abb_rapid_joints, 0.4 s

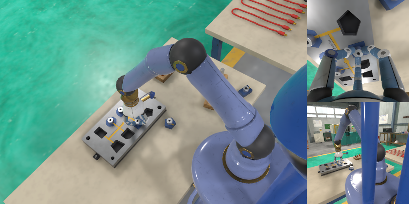R joints -2 38 10 104 -9 39 -115, 511 86 905, -2 1 -100, -68 73 2, 18, tips 0 -16 144, 15 9 145, -15 9 145. Torso joints 586. Base. Camera -5 428 1965, 41 -36 -84, -76 -64 -10
MoveAbsJ [-2.3,38.3,10.4,104.2,-8.9,39.1,-115.3], vmax, fine, tool0;
g_MoveTo 18.1;
Set_thumb [0.0,-15.7,144.4];
Set_index [15.1,9.4,144.9];
Set_middle [-15.1,9.1,144.8];
Set_torso [585.6];
Set_base [0.0,0.0,0.0];

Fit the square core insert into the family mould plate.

MoveAbsJ [-2.3,38.5,10.3,104.3,-9.0,38.9,-115.3], vmax, fine, tool0;
g_MoveTo 0.0;
Set_thumb [0.0,-7.7,141.4];
Set_index [4.1,2.4,139.9];
Set_middle [-4.1,3.2,139.9];
